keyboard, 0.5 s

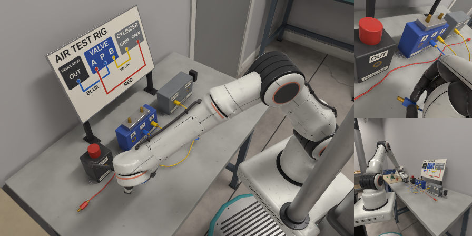R -160 907 520, -18 98 -10, 18 14 97, 0, tips 24 50 155, 26 78 157, 10 63 92, -14 60 82, -30 58 75. Base. Camera 957, 0 74 68, 100 0 0

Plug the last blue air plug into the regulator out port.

> d3 r6 s11 k2 e21 j4 thumb 1 2 -1 index 0 -2 -1 middle 0 0 -2 ring 0 1 -3 little -1 0 -1
